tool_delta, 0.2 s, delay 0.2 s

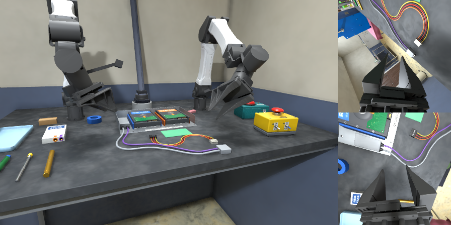R -187 153 590, 33 93 14, 72 -15 -68, 56. L 144 157 573, -50 56 -66, 72 69 4, 34. Camera 254, 0 27 96, 100 -2 0

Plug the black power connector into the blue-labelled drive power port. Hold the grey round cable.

R554537534514466448492 L481484564513524581489
